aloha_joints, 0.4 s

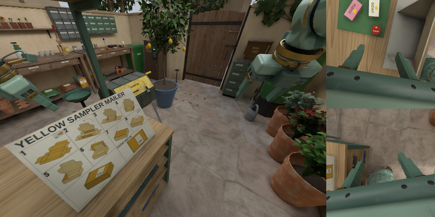R joints 135 58 -96 112 141 -121 108, 474 -290 339, 31 -7 -95, -23 -97 0, 76. L joints 114 74 -83 94 136 -111 22, 508 422 282, 28 -20 -94, -59 -81 0, 69. Torso joints 284. Base. Head 0 37. Camera 175 0 513, 80 0 -60, 0 -100 0
[1.992, 1.296, -1.451, 1.645, 2.382, -1.929, 0.386, 0.63, 2.359, 1.012, -1.682, 1.961, 2.456, -2.111, 1.889, 0.69, 0.284, 0.000, 0.000, 0.000, 0.001, 0.648]

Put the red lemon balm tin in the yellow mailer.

[1.734, 1.233, -1.444, 1.532, 2.193, -1.606, 0.044, 0.63, 2.360, 1.012, -1.682, 1.961, 2.457, -2.111, 1.890, 0.69, 0.284, 0.000, 0.000, 0.000, 0.002, 0.648]
